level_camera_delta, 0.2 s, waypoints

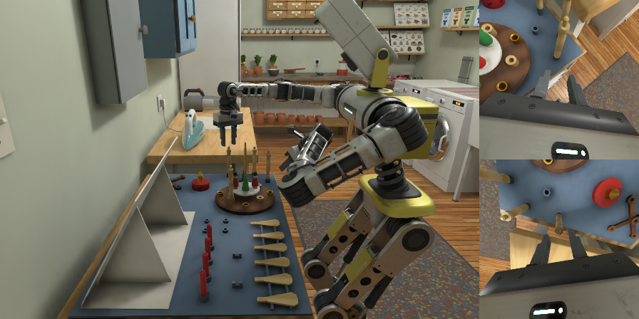R -46 404 1265, 0 100 0, -86 0 -51, 35. L 175 465 1155, -45 74 49, 74 0 68, 33. Base. Camera 562, 0 35 94, 100 0 0

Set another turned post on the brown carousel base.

R500521499 L500500500 B500500500
